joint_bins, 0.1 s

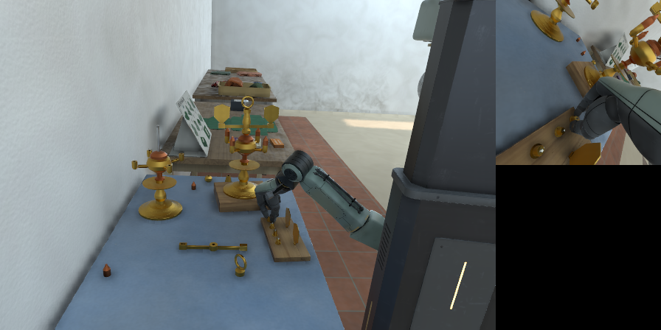R joints -78 -2 128 -30 -95 20, 264 383 37, 17 -13 -98, 73 68 4, 3, tips 19 40 149, 21 72 150, 8 53 90, -13 49 80. Torso joints 569. Base. Camera -787 351 602, 93 10 -35, 13 -99 5

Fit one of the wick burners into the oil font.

128 128 128 128 128 128 0 128 129 128 129 126 128 128 128 128 128 128 128 128 128 128 128
